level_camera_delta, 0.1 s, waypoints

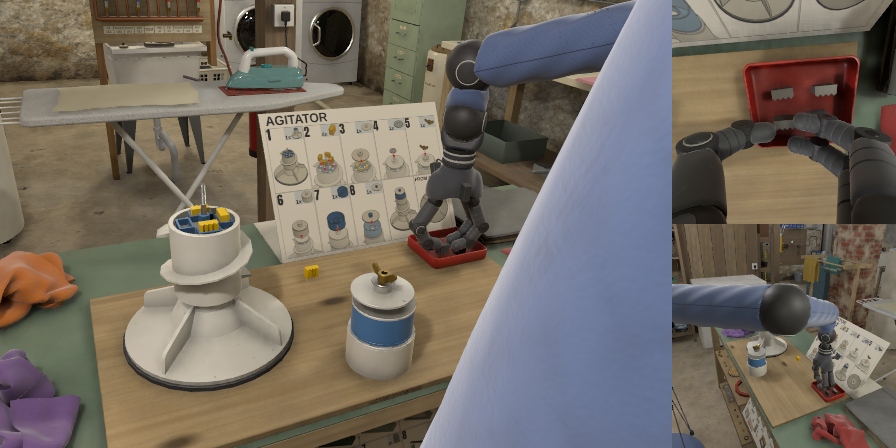R 247 534 993, 0 100 0, 96 0 29, 16, tips 0 -21 158, 15 20 160, -15 16 159. Camera 576, 2 44 90, 100 -5 0

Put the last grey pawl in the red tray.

R501507500500500500501t500499500i500501500m500501500
